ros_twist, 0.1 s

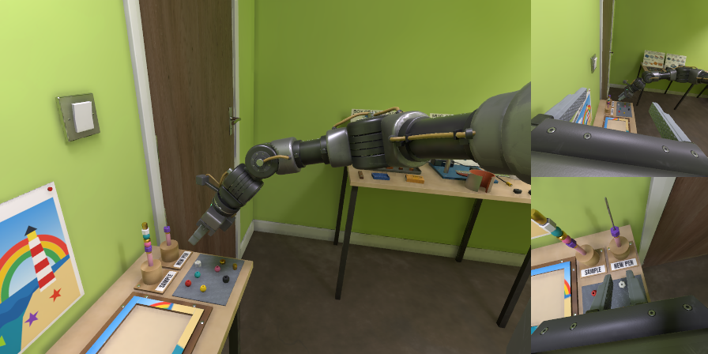R 721 -295 97, 54 29 -79, 48 -88 0, 24. L 536 147 504, 45 -86 -24, -89 -44 -9, 110. Camera 180 79 524, 59 -71 -37, -76 -65 2

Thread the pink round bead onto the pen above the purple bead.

right_twist: {linear: {x: -0.157, y: -0.052, z: -0.073}, angular: {x: 0.00, y: -0.06, z: -0.01}}
right_gripper: {position: 0.024}
left_twist: {linear: {x: 0.000, y: 0.000, z: 0.000}, angular: {x: 0.00, y: 0.00, z: 0.00}}
left_gripper: {position: 0.110}
